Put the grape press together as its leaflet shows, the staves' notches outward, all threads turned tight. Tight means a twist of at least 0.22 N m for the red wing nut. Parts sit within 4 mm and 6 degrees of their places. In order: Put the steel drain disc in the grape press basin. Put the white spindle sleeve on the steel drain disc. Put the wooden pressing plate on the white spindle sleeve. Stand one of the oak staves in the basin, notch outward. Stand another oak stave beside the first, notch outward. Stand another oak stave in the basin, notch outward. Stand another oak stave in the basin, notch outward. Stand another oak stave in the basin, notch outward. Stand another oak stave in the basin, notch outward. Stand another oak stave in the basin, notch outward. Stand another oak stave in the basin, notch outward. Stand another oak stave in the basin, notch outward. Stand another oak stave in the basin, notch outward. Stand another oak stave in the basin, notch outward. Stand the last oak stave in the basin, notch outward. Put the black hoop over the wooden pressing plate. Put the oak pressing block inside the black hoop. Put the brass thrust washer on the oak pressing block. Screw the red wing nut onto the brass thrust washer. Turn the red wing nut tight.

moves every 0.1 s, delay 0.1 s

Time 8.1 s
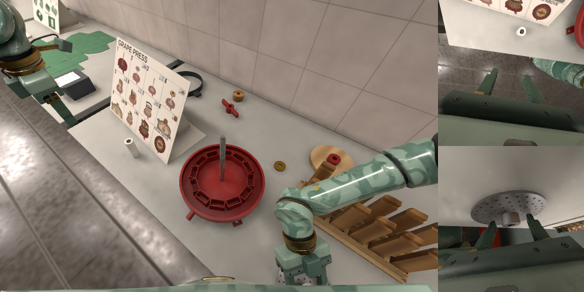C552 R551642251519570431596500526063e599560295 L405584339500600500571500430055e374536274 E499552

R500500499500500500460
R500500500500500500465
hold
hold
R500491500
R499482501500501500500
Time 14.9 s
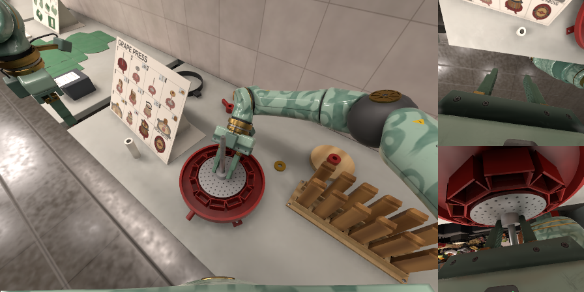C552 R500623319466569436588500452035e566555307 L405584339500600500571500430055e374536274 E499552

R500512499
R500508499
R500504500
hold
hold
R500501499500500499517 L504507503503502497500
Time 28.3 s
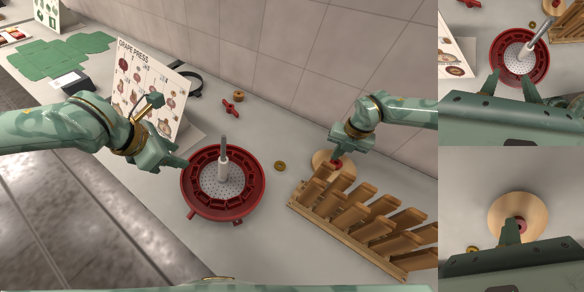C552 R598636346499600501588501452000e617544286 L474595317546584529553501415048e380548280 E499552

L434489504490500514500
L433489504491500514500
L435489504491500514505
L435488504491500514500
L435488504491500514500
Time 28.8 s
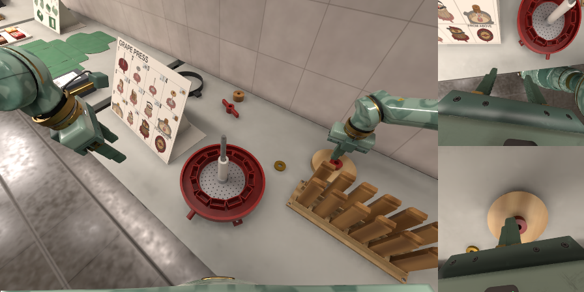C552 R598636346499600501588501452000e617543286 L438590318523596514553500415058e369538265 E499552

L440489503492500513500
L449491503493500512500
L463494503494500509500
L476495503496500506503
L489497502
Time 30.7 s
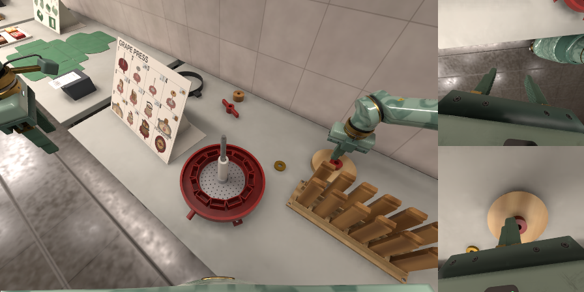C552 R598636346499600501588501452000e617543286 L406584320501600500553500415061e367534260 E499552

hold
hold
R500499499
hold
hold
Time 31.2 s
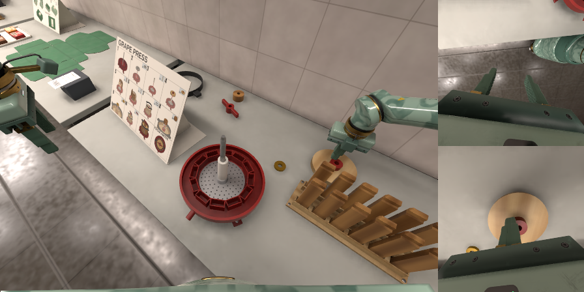C552 R597636345499600501588501452000e617543285 L406584319501600500553500415061e366534259 E499552

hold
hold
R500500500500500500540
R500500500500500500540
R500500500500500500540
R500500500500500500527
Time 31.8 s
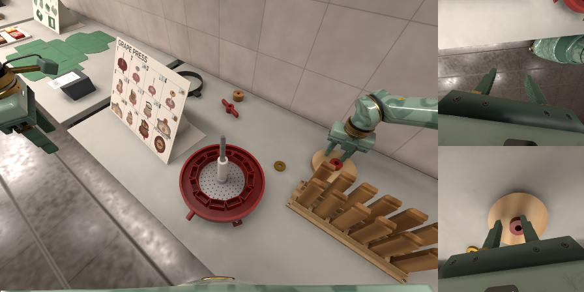C552 R597636345499600501588501452049e616543285 L406584319501600500553500415061e366534259 E499552

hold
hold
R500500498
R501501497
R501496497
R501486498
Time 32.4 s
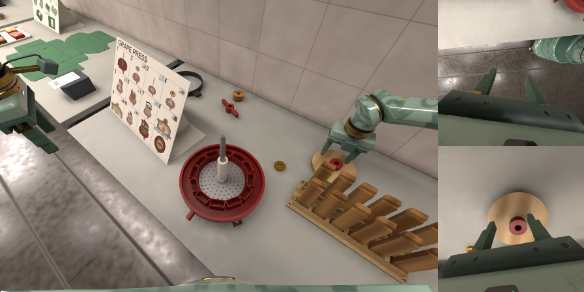C552 R597636345499600501588501452066e617543285 L406584319501600500553500415061e366534259 E499552

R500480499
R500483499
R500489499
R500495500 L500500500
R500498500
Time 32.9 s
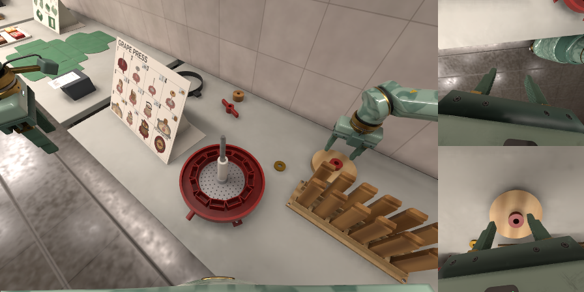C552 R598628345499600501588501452066e619539283 L406584319501600500553500415061e366534259 E499552

R500499500
hold
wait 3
R499499495
R499499490
R500500488
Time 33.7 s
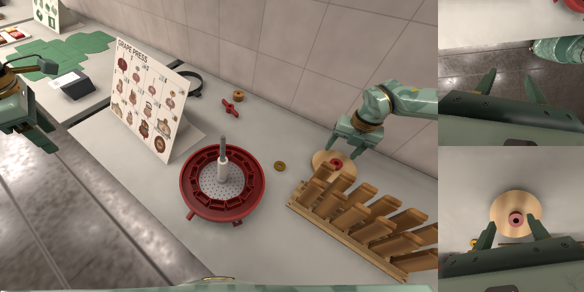C552 R597628344499600501588501452066e619539283 L406584320501600500553500415061e366534259 E499552

R500500490500501500500
R500500494
R500500497
hold
hold
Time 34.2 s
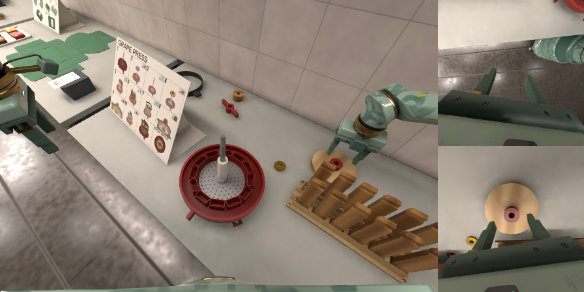C552 R597628340500600501587501452066e622538280 L406584320501600500553500415061e366534259 E499552

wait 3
R500508499
R500516499
R500520499
R500520499
R501517500
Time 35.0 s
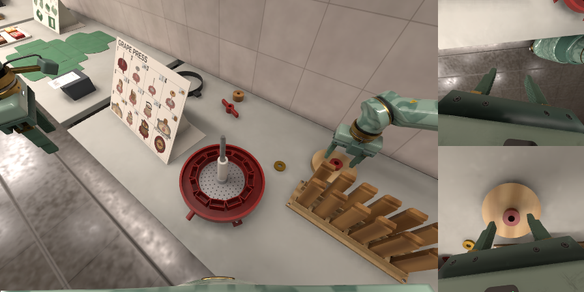C552 R597634340499600501587501452066e620541281 L406584320501600500553500415061e366534259 E499552

R500512500
hold
R500501500
hold
R500500499500500499460
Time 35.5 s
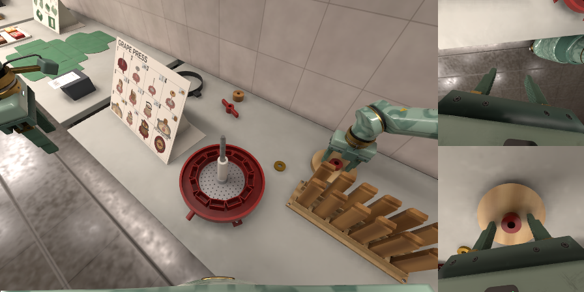C552 R597639340499600501587501451066e619544282 L406584320501600500553500415061e366534259 E499552

R500499499500500499460
R500499500500500500460
R500499500500500500490
R500499500500500500490
R500499499500500500490
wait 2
R500499500
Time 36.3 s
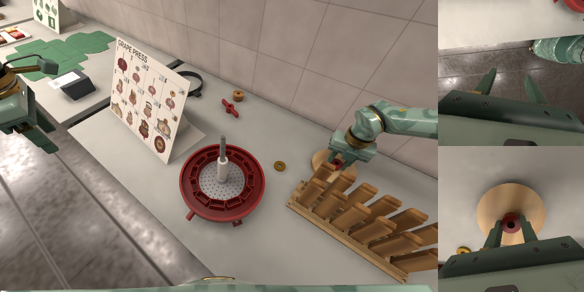C552 R597639340500600501587500452036e619544282 L406584320501600500553500415061e366534259 E499552

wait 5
R500499500
hold
hold
R499490500
R497480500
R488468501
R477459502
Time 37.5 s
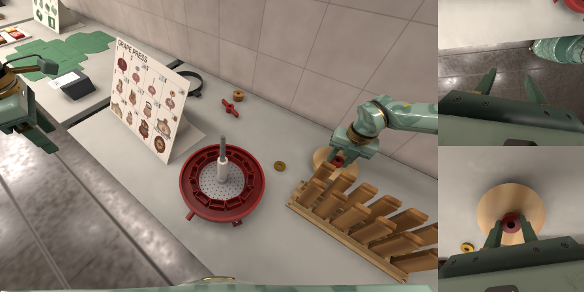C552 R596634340500600501587500452036e620542282 L406584319501600500553500415061e366534259 E499552

R467452504
R461449505
R458448505
R458448504
R459448504
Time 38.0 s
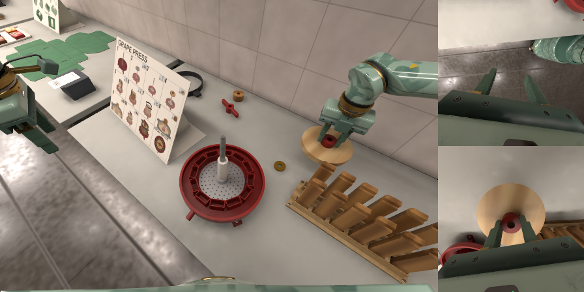C552 R578608342500600501588500452036e618531284 L406584320501600500553500415061e366534259 E499552

R459448505e480471513
R458450504500499500500
R456450503
R452454498
R448461492
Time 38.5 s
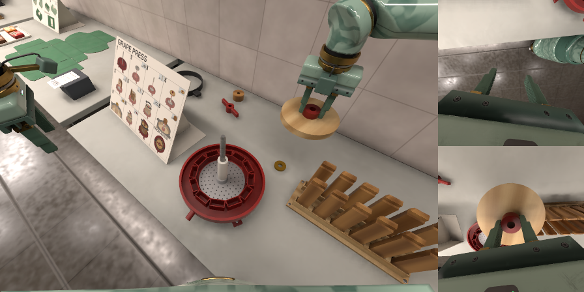C552 R555581344500600500588500452036e607516291 L406583319501600500553500415061e366534259 E499552

R444471485
R443481480
R442490475
R442496472
R444499471
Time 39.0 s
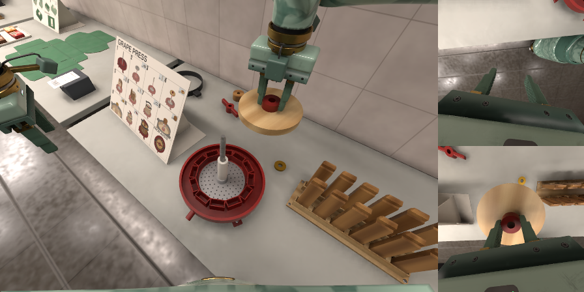C552 R524570334501600500588500452036e590508298 L406583319501600500553500415061e366534259 E499552

R447499473
R456500477
R468501483
R482505490
R493508496
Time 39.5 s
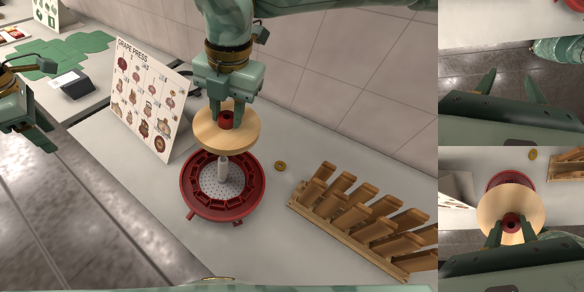C552 R501571322501600500588500452036e572507303 L406583319501600500553500415061e366534259 E499552

R499506499
hold
hold
R500499499
hold
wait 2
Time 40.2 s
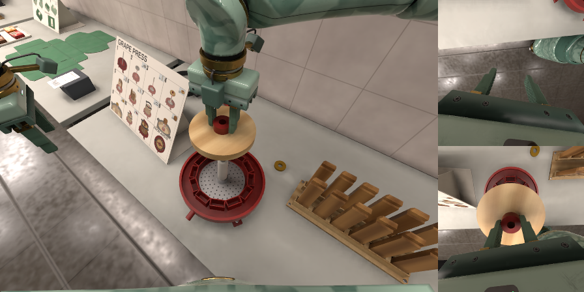C552 R500573321500600500588500452036e571509304 L406583319501600500553500415061e366534259 E499552

R501500500
R501502499500499501500
R501504499
R501504499
R501504500
R500504500
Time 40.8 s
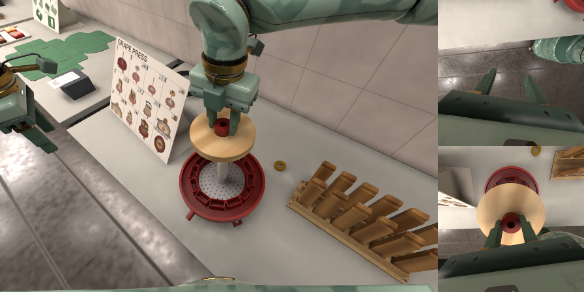C552 R501575321499600500588501453036e571510305 L406583319501600500553500415061e366534259 E499552

R500504499
R500505500
R500504500
hold
hold
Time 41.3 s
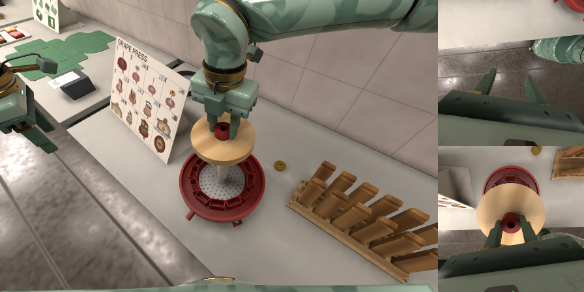C552 R501578321499600500588500453036e571512305 L406583319501600500553500415061e366534259 E499552

hold
R500508500
R500519500
R500529500
R500533500
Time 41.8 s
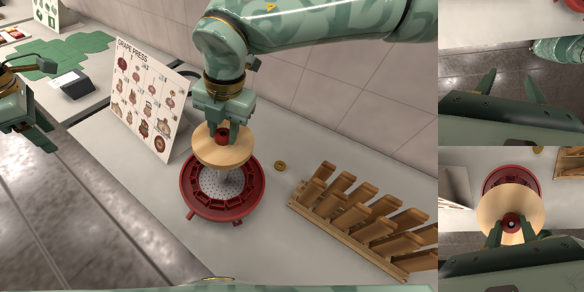C552 R501584321499600500588501453036e571514306 L406583319501600500553500415061e366534259 E499552

R500531501
R500524501
R500516501
R500510501
R500505501
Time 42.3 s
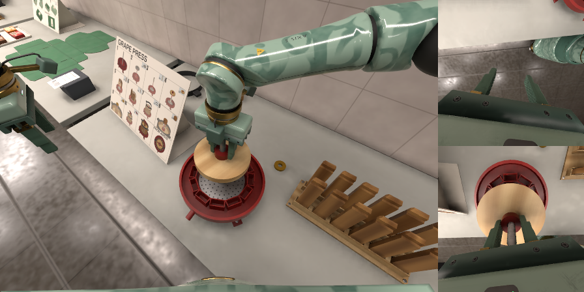C552 R501598321499600500588500453036e570523308 L406583319501600500553500415061e366534259 E499552

hold
hold
R500500501500500500519 L500492500
R500498501 L500485500
R500491500 L500482500
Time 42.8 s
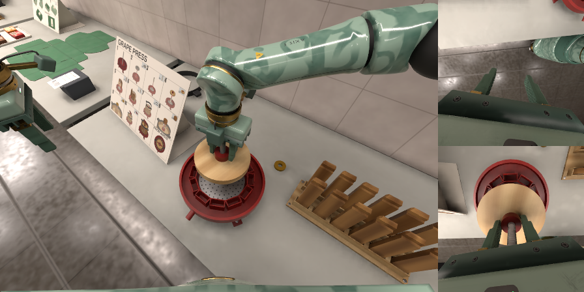C552 R500599322499600500588500453055e570524309 L406581319501600500553500415061e366534259 E499552

R501482499 L500484499
R501473499 L500490499
R500466499
R500463500 L500499500
R500465500
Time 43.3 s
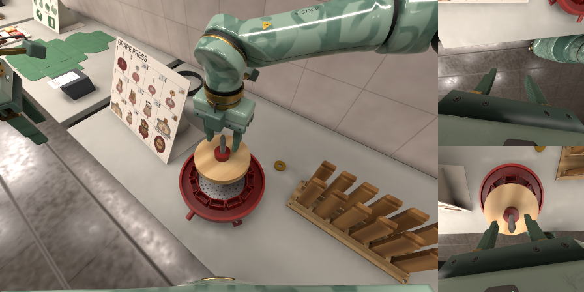C552 R501586321499600500588501453055e571517307 L406576319501600500553500415061e366532259 E499552

R500471499
R500479499
R500489500
hold
hold
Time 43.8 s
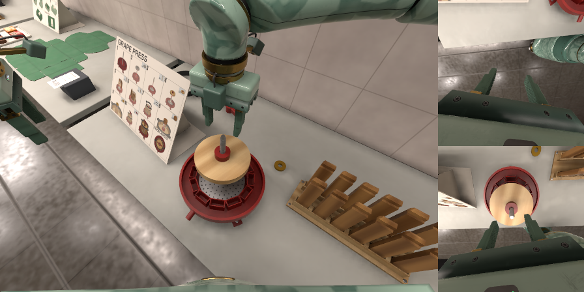C552 R501575322499600500588501453055e571509305 L406576319501600500553500415061e366532259 E499552

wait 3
L500500498
R501500499 L499499497
hold
R500500499
hold
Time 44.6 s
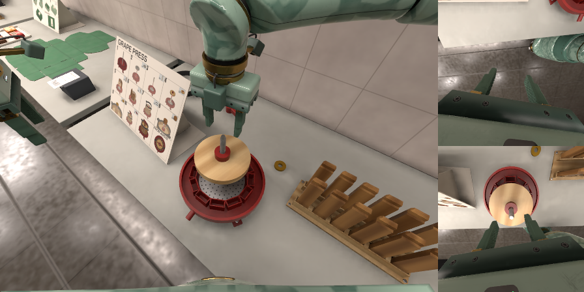C552 R501575321499600499588500453055e571510305 L405576319501600500553500415061e366532259 E499552

hold
hold
L500500499 B500504494
B501512482
B502521469
B504529458
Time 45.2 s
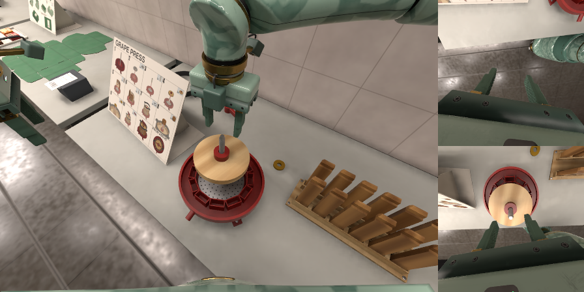C552 R500575321499600500588501453055e570510305 L405575319500600500553500415061e365532259 E499552

B505535447
B505541438
B506546431
B507549427
B508551424
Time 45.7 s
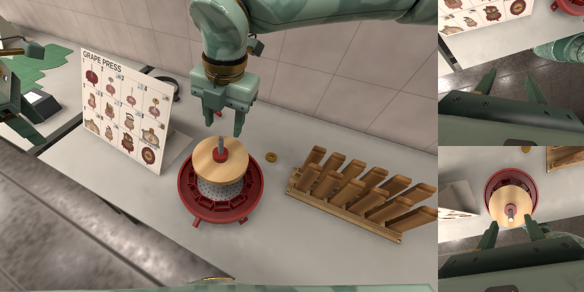C552 R501575321499600500588500453055e571510305 L405576319501600500553500415061e366532259 E499552

B507551423
B507551423
B507548428
B506544434
B505539442
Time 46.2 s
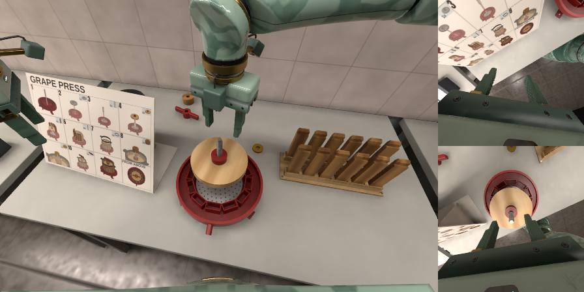C552 R501575321499600500588500453055e571510305 L405576319501600500553500415061e366532259 E499552

B504532452
B503525463
B502517474
B501508488
hold
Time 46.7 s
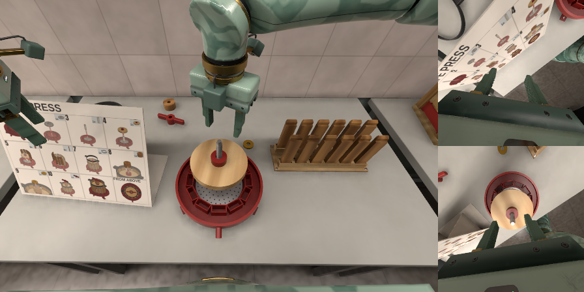C552 R501575321499600499588500453055e572510305 L405576319501600500553499415061e367532258 E499552

hold
hold
hold
R508503503500505500497
R518507507500511500500
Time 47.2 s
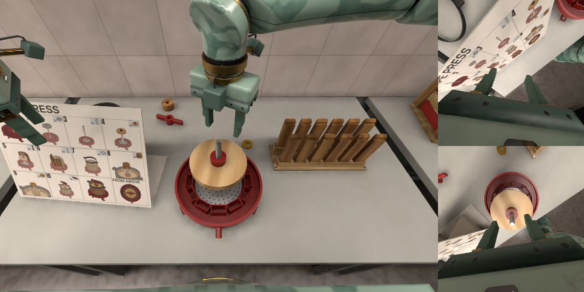C552 R501575321499600499588500453055e571510305 L405576319501600500553500415061e366532259 E499552

R532512512500518500495
R543517517500525500488
R552521520500530500500
R557523522500533500493
R559523522501534500500
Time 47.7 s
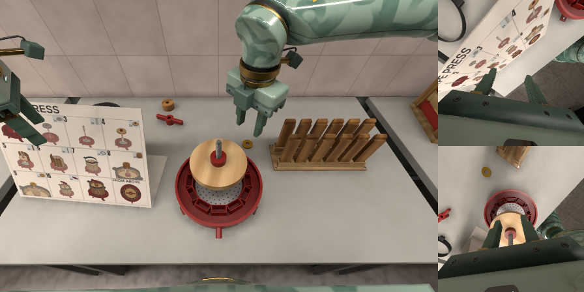C552 R519583329499600499565500424040e586515302 L405576319501600500553500415061e366532258 E499552

R558524522501534500494
R553522521500531500500
R546519518500527499500
R533512513501519499500
R521507508501512499500
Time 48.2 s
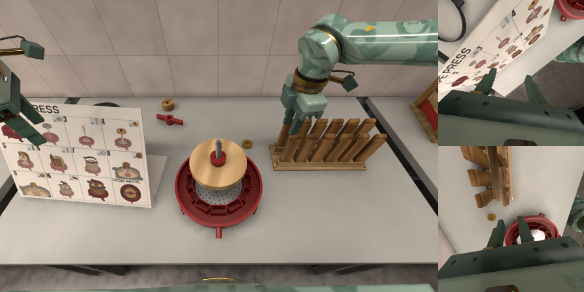C552 R548595341499600500512500401027e603523295 L405576319501600500553500415061e366532258 E499552

R510503504500506500500
R503501501500502500500
R501500500
hold
hold
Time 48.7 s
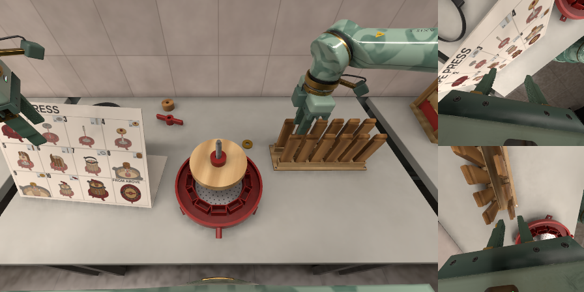C552 R554597343499600500500500400027e606525294 L405576319501600500553500415061e366532258 E499552

hold
hold
R500508500
R501516500
R501518500
R501516499
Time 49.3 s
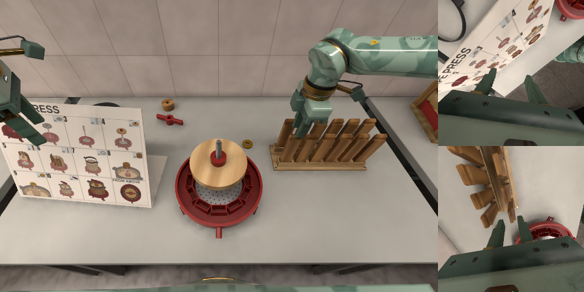C552 R554602343499600500500500400027e606527294 L405576319501600500553500415061e366532258 E499552

R500514499
R500512499
hold
R500502500
hold
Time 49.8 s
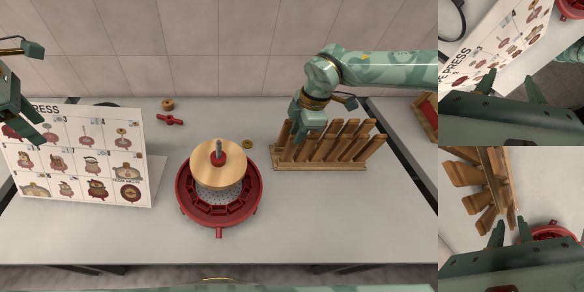C552 R555608343499600500500500400027e606531295 L405576319501600500553500415061e366532258 E499552

R500499499500500500472
hold
hold
R500500500
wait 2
R500491500
R499482500500501500500
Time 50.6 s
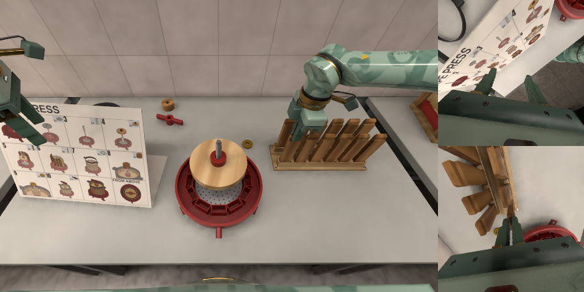C552 R555608343499600500500500400006e606531295 L405576319501600500553500415061e366532258 E499552

R496471500500502500500
R489465500500505500500
R471471502500513499500
R453481503500520499500
R441488504500524500500
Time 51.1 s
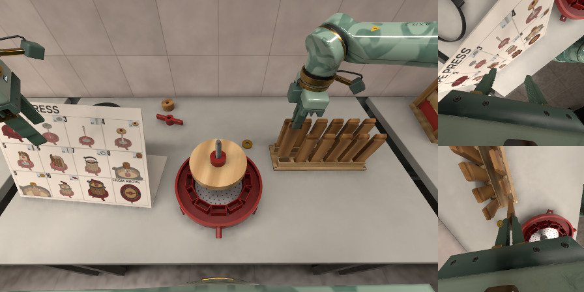C552 R548594344500600500490500401006e602524297 L405576319501600500553500415061e366532259 E499552

R437491505500527500500
R438492505500527500500
R437491504501528501500
R436492503501528501500
R437493501501528500500
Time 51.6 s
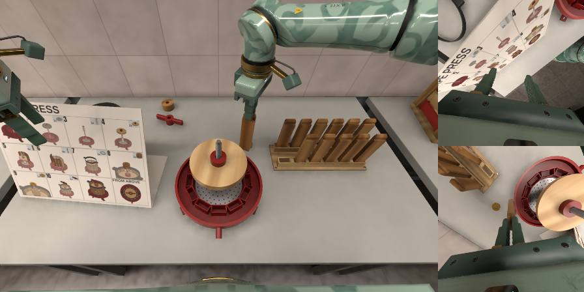C552 R515589346500600499444499417006e576523307 L405576319501600500553500415061e366532258 E499552

R437493495501528500500
R438493488501529501500
R443495477501529501500
R450498466501529501500
R462500456501528501500
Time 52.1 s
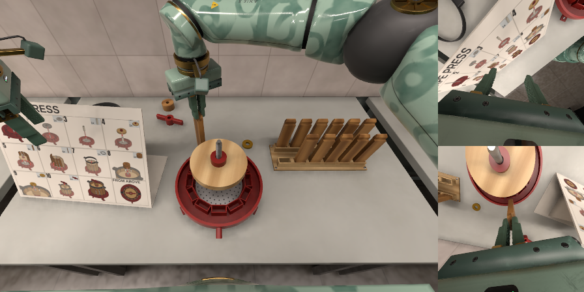C552 R482586340500600499410499457006e548525308 L405576319501600500553500415061e366532258 E499552

R476501452500526501500
R491501458500521501500
R502502467500515501500
R510504482499509500500
R514505494
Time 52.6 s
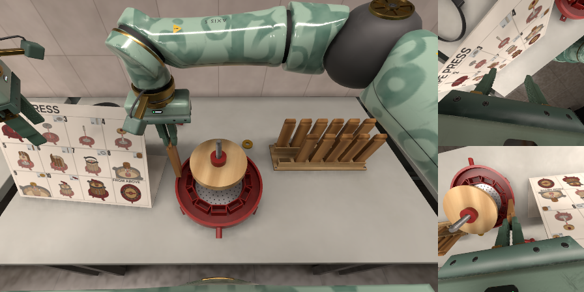C552 R471586319498600501400498497006e544526308 L405576319501600500553500415061e366532259 E499552

R514505500
R512505500
R508503500
R504501499
hold
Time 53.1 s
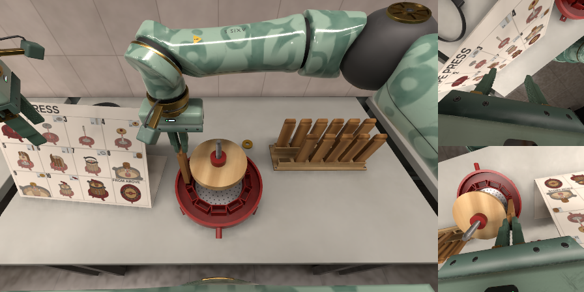C552 R477589317499600500400499501006e550527309 L405576319501600500553500415061e366532258 E499552

hold
hold
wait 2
R501501500
R501503500501499500500
R501505499
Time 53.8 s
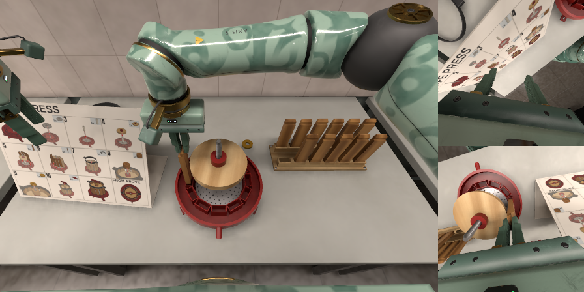C552 R478589317499600500400499500006e550528309 L405576319501600500553500415061e366532258 E499552

R501505499
R500505499
R500505500
R500505500
R500505500
